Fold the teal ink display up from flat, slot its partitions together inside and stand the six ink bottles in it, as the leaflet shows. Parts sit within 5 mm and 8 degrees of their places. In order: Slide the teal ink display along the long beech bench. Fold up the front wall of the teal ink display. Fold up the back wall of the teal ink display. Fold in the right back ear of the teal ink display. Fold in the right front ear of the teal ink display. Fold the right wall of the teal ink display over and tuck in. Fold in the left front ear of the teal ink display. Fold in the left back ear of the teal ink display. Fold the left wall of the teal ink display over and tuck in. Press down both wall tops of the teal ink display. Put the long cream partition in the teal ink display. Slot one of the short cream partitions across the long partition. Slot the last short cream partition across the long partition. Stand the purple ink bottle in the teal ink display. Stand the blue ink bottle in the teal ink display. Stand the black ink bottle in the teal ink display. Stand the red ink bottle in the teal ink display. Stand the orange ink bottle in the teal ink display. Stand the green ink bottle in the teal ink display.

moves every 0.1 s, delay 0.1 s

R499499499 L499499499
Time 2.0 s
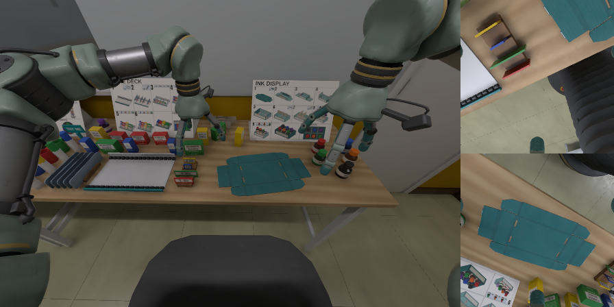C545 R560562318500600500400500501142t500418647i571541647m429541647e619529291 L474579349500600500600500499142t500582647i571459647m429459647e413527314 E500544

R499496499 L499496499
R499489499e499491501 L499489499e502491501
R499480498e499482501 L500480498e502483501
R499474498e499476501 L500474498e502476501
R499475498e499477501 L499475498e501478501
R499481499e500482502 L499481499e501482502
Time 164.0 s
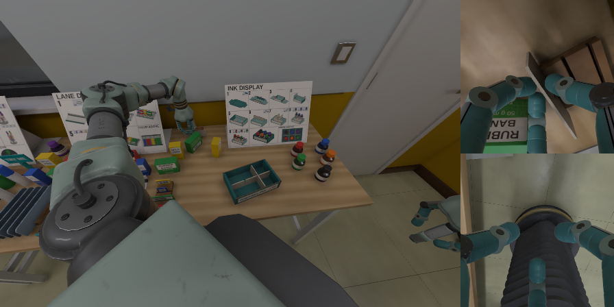C548 R622606277500600500476500403040t500472647i524514646m476514647e635546207 L446631410504600502494498600008t500517647i508496647m492495646e415556346 E539547

L500483499t500495500m504502500
L500466499t500495498i493504496m506504496
L501452498t500491495i486508491m512507491e500482499
L505442494500502500500t500487492i481511486m517510487
L511443487500506500500t500488493i482510487
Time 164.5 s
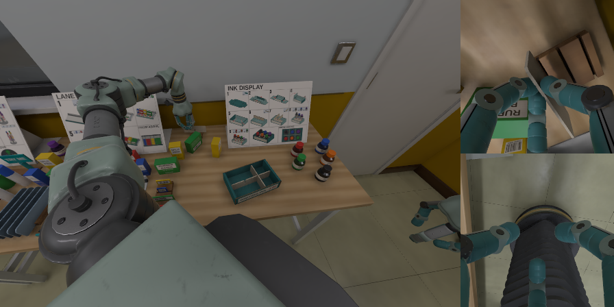C548 R622606277500600500476500403040t500472647i524514646m476514647e635546207 L446621410504600502494498600001t500512647i506497647m494497647e413553345 E539547

L525457472499514500500t500488494i482510488m517509489
L539473457500521501500t500488494i482510488
L549487447500527501500
L553494443500529500500
L554498442499529500500
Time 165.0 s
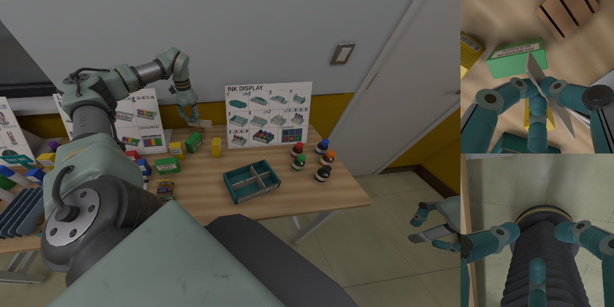C548 R622607277500600500476500403040t500472647i524514646m476514647e635546207 L459604396503600502519497598000t500511646i505498647m494497646e410548342 E539547

L554499441499529499500
L555499441500530499500e519492511
L555499441500530499500
L555499441500530499500
L555499442499529499500
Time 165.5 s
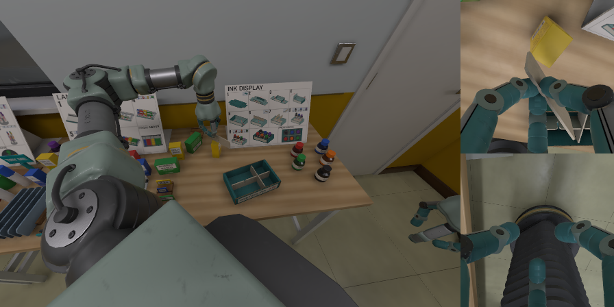C548 R622606277500600500476500403040t500472647i524514646m476514647e635546207 L484603370504600501562497579000t500511646i505498647m494497646e415545346 E539547

L554500442499529499500
L551503445499528499500
L540515456500522499500
L527528470500515499500
L514536484500508499500
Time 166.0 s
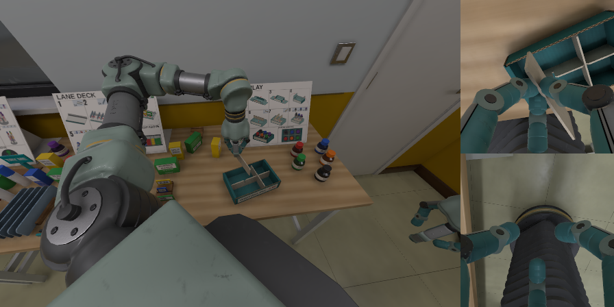C548 R622606277500600500476500403040t500472647i524514646m476514647e635546207 L507605345504600499590496544000t500511646i505498647m494497646e435543354 E539547

L505536493
L500524498
hold
hold
hold
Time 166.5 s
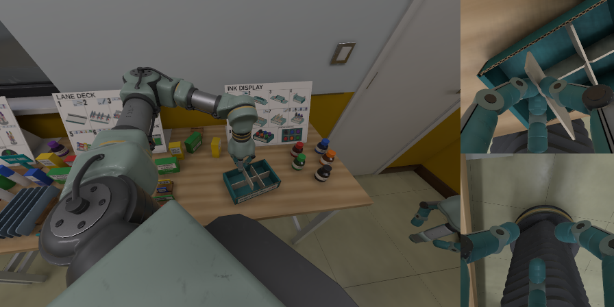C548 R622606277500600500476500403040t500472647i524514646m476514647e635546207 L511619341505600499593496538000t500511646i505498647m494497646e440550356 E539547

hold
hold
L499499500
hold
hold
L499499499
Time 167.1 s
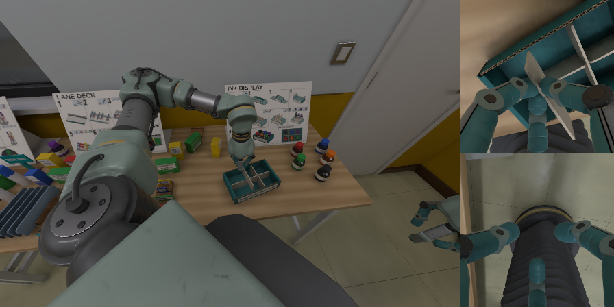C548 R622606277500600500476500403040t500472647i524514646m476514647e635546207 L511619341505600499593496538000t500511646i505498647m494497646e440550356 E539547

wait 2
L499495499498499503500
L500492498496498506500
L500495498
L500503499498499503500
L499507499
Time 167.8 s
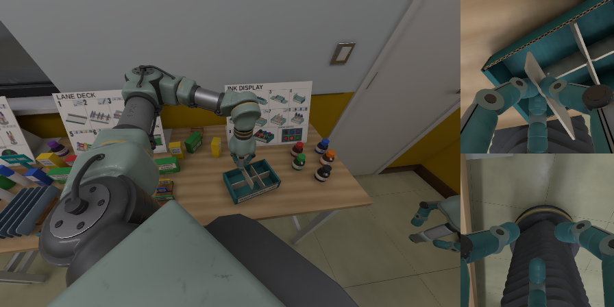C548 R622606277500600500476500403040t500472647i524514646m476514647e635546207 L511617341500600495592502539000t500511646i505498647m494497646e442548356 E539547

L499508499
L499509499
L499512499
L500514499e505504501
L500515499e505506501
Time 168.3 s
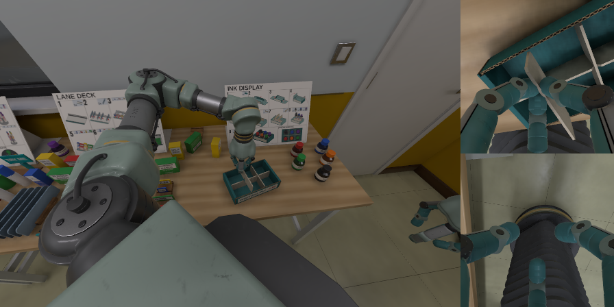C548 R622606277500600500476500403040t500472647i524514646m476514647e635546207 L511622341499600494592503540000t500511646i505498647m494497646e443551357 E539547

L500512500
L500509500
L499504500
L498502499
L498501498
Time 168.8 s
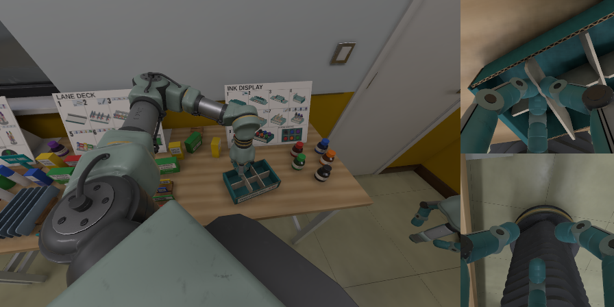C548 R622606277500600500476500403040t500472647i524514646m476514647e635546207 L511627341499600495592503540000t500511646i505498647m494497646e444553357 E539547

hold
L500501498
L501501498
L500502499
L499502500
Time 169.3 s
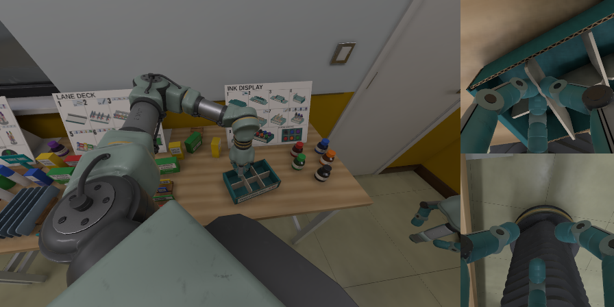C548 R622606277500600500476500403040t500472647i524514646m476514647e635546207 L511628341499600495592503540000t500511646i505498647m494497646e444554357 E539547

L499504500500499500500
L499506499500497500500
L499507499500496500500
L498506499500496500500
hold
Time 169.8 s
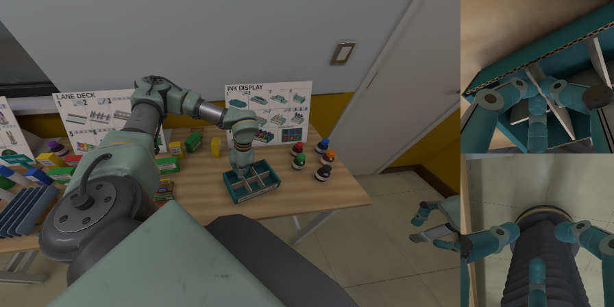C548 R622606277500600500476500403040t500472647i524514646m476514647e635546207 L511631341499600494591503542000t500511646i505498647m494497646e444555357 E539547

hold
hold
Lt500505499i503498500m497498500
hold
Lt500505499i503497500
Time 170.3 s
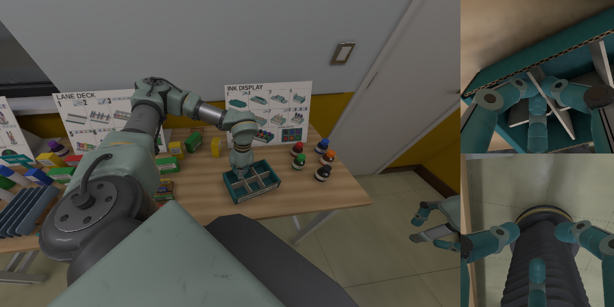C548 R622606277500600500476500403040t500472647i524514646m476514647e635546207 L510632341499600494590503544003t500514646i506497647m493497646e443556357 E539547

L500499499t500505500i502498500
Lt500502501i501499500
Lt500500501
hold
L499499499
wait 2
L499496498
L498493498
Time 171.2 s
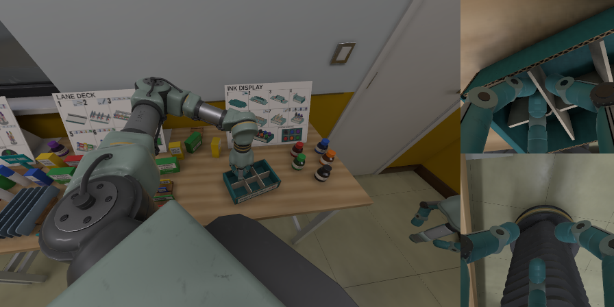C548 R622606277500600500476500403040t500472647i524514646m476514647e635546207 L510632341499600494590503544009t500517646i508495647m491495646e444556357 E539547

L498486498
L498479499
L499464499
L500451500
L501442499
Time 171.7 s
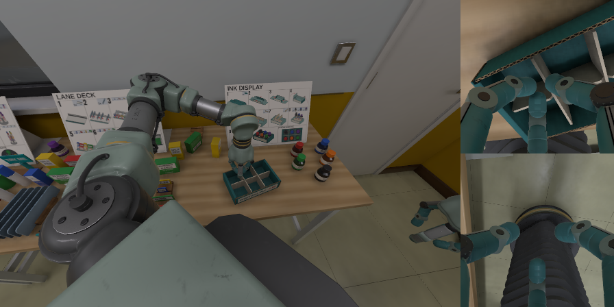C548 R622606277500600500476500403040t500472647i524514646m476514647e635546207 L510625340499600494590503544009t500517646i508495647m491495646e442552356 E539547

L501441499
L500440499500500500500
L500441499
L499440499e502466494
L497441498500497501500
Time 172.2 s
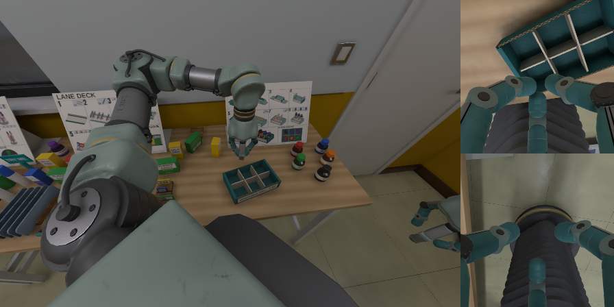C548 R622606277500600500476500403040t500472647i524514646m476514647e635546207 L510598341500600495590502544009t500517646i508495647m491495646e441539355 E539547

L484446494501486501500
L468455490501472501500
L452471486502460502500
L444486484502453502500
L441497483502450502500
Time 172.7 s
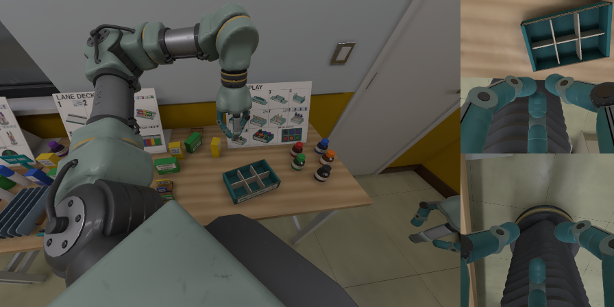C548 R621606277500600500476500403040t500472647i524514646m476514647e634546207 L500575338500600496573502569009t500517646i508495647m491495646e431529350 E539547

L441500483501449501500
L441500483501449501500
L445499484502452501500
L462499488501468501500
L483499494500485501500
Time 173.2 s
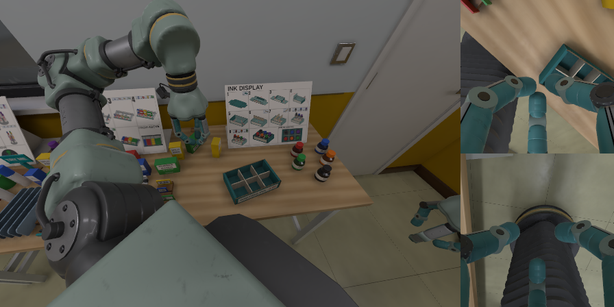C548 R622606277500600500476500403040t500472647i524514646m476514647e635546207 L474575331501600499500501600009t500517646i508495647m491495646e407538339 E539547

L497500498
hold
hold
B499501500
B495505503
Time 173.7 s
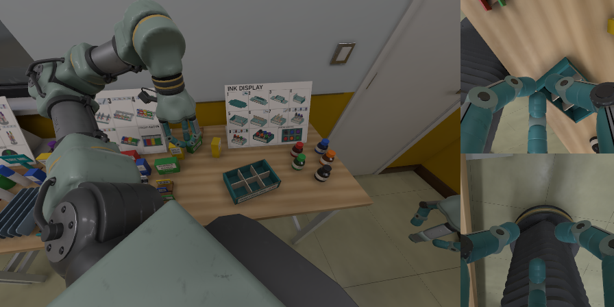C548 R622606277500600500476500403040t500472647i524514646m476514647e635546208 L469575330500600499487501599009t500517646i508495647m491495646e404541337 E539547

B486513507
B475522512
B465531517
B458537521
B454541523
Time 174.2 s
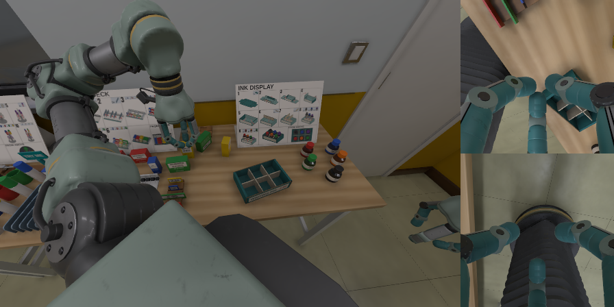C548 R620607277499600500476500403040t500472647i524514646m476514647e632546207 L468575329499600499487500599009t500517646i508495647m491495646e400541336 E539547

B453542523
B455540523
B459536521
B466530517
B474523513
